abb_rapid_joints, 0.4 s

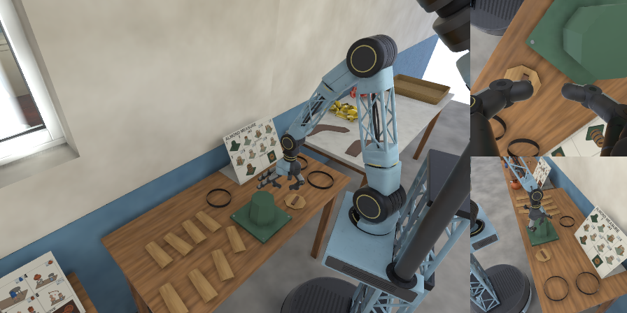R joints 26 17 8 140 -3 23 -36, 443 -124 185, 0 2 -100, 94 35 1, 35, tips 0 -31 158, 30 124 157, 0 27 160, -30 124 157. Torso joints 558. Base. Camera 166 912 1130, 38 -71 -59, -88 -48 2
MoveAbsJ [26.3,16.5,8.3,140.4,-3.2,23.4,-35.6], vmax, fine, tool0;
g_MoveTo 34.6;
Set_thumb [0.0,-31.4,157.9];
Set_index [30.3,124.5,156.9];
Set_middle [0.0,26.5,160.0];
Set_ring [-30.3,124.5,156.9];
Set_torso [557.7];
Set_base [0.0,0.0,0.0];

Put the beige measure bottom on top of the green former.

MoveAbsJ [31.9,24.2,2.8,139.7,-2.4,16.1,-34.1], vmax, fine, tool0;
g_MoveTo 31.4;
Set_thumb [0.0,-28.4,157.9];
Set_index [30.3,125.5,156.9];
Set_middle [0.0,26.7,159.9];
Set_ring [-30.3,125.5,156.9];
Set_base [0.2,0.0,0.0];
